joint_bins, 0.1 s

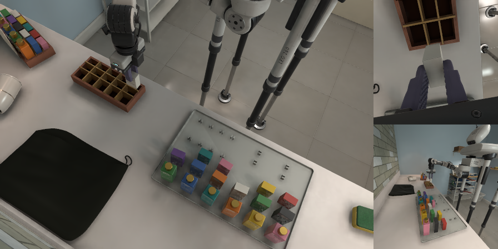R joints 83 99 -76 121 -75 97 -64, 614 -143 158, 0 0 -100, -97 -24 0, 21. Torso joints 632. Base. Camera 940 339 901, -37 -28 -89, -67 74 5

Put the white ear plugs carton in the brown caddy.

134 126 127 120 125 130 115 0 128 128 128 128
